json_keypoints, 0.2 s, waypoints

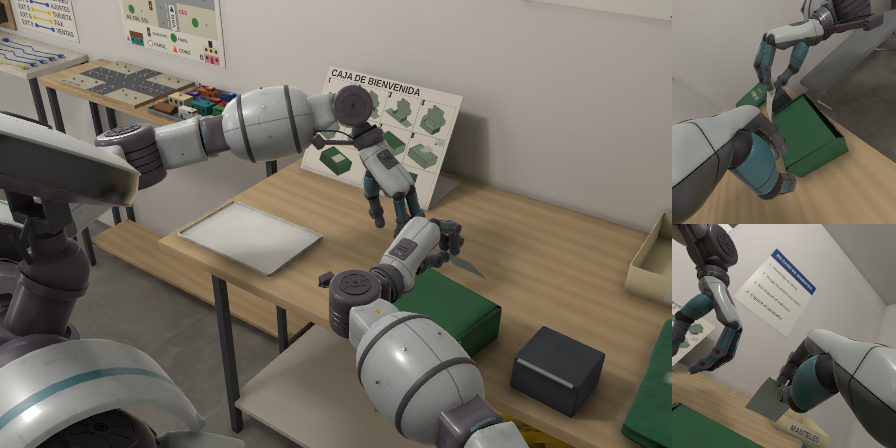R 802 0 208, 82 6 -56, 56 5 83, 0, tips 21 50 152, 29 67 153, 6 68 153. L 844 184 162, 7 1 -100, -9 100 0, 35, tips 21 -30 153, 30 -86 155, 6 -86 154. Base. Camera 8 -675 898, 54 66 -52, 77 -63 -1
{"right": {"points": [702.7, -7.2, 275.5, 796.1, -0.8, 199.7, 807.3, 0.1, 216.2], "thumb": [21.0, 49.8, 152.0], "index": [29.4, 67.0, 153.4], "middle": [6.3, 68.4, 152.8]}, "left": {"points": [835.5, 182.9, 281.2, 841.2, 210.9, 161.5, 846.0, 156.2, 161.5], "thumb": [21.3, -30.5, 153.5], "index": [29.6, -85.7, 154.5], "middle": [5.8, -85.9, 154.2]}, "base": [0.0, 0.0, 0.000]}

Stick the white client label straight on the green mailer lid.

{"right": {"points": [703.5, 13.8, 275.7, 797.7, 19.1, 200.9, 808.7, 19.9, 217.5], "thumb": [21.1, 53.6, 150.9], "index": [29.4, 64.5, 152.5], "middle": [6.5, 67.1, 152.2]}, "left": {"points": [835.6, 182.6, 281.5, 841.4, 210.5, 161.7, 846.1, 155.8, 161.8], "thumb": [21.4, -30.5, 153.7], "index": [29.6, -85.0, 154.9], "middle": [5.8, -86.0, 154.2]}, "base": [0.1, -0.1, 0.000]}
